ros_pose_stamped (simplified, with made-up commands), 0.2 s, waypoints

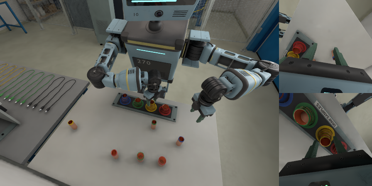R 307 66 75, -1 1 -100, -87 49 1, 51. L 381 319 151, 1 -1 -100, 87 49 0, 55. Base. Camera 801 143 727, -62 -20 -75, -31 95 0
right_pose: {position: {x: 0.3075, y: 0.0661, z: 0.0746}, orientation: {x: 0.503, y: -0.864, z: -0.005, w: 0.002}}
right_gripper: {position: 0.0507}
left_pose: {position: {x: 0.3808, y: 0.3190, z: 0.1511}, orientation: {x: 0.505, y: 0.863, z: -0.002, w: 0.006}}
left_gripper: {position: 0.0549}
base: {forward: 0.0000, left: 0.0000, turn_left: 0.000}

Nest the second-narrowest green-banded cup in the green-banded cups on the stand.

right_pose: {position: {x: 0.3105, y: 0.0566, z: 0.0946}, orientation: {x: 0.505, y: -0.863, z: -0.003, w: 0.003}}
left_pose: {position: {x: 0.4121, y: 0.2871, z: 0.1411}, orientation: {x: 0.505, y: 0.863, z: -0.003, w: 0.006}}
base: {forward: -0.0003, left: 0.0001, turn_left: 0.000}
